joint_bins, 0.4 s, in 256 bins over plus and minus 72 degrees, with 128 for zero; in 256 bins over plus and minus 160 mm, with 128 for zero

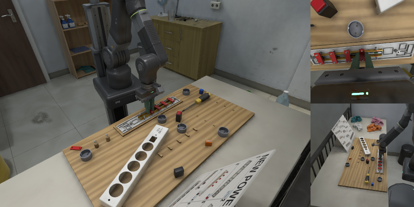R joints -12 32 114 0 34 3, 411 7 45, 0 0 -100, 17 -99 0, 15. Torso joints 424. Base. Camera 1012 -306 556, -71 41 -58, 52 86 -3

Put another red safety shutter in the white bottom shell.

128 128 128 128 128 128 69 128 128 128 128
